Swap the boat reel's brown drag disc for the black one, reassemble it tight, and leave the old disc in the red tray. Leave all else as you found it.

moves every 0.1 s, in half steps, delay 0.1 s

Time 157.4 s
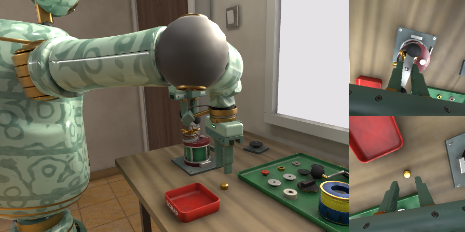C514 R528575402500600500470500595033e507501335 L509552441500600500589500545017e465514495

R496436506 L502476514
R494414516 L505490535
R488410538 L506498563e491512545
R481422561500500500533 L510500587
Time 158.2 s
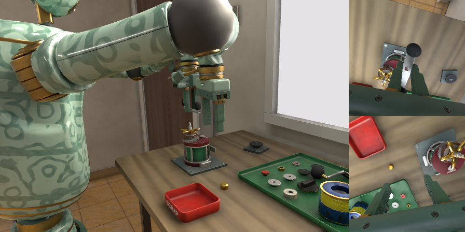C514 R523551419500600500470500595066e511490347 L512548464500600500589500545017e461513511

R477510578501500502500 L508560577e475558533
R483522556 L506578559e475570518
R491534528 L502592534500500500500
R498540510 L500592515
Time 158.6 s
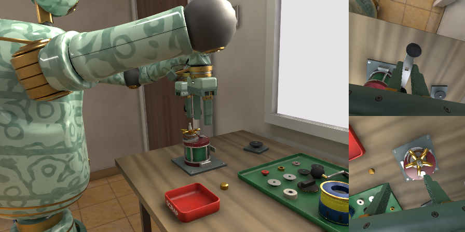C514 R518553436500600499470501596066e516490364 L514559480500600500589500545017e456524518

R500540500 L499572503
R499534498 L497546499
R499520498 L497522499
hold
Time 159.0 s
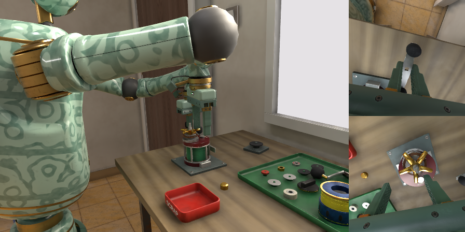C514 R518561437499600500470500595066e517495365 L514575482500600500589500545017e453534517

hold
hold
hold
R474498505
R447496508
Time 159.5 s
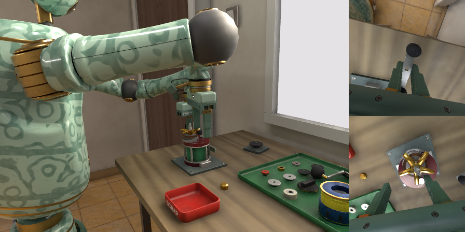C514 R518562437500600500470500595066e517495365 L514576482500600500589500545017e452535517

R437496495
R435496476
R459498457
R486500443
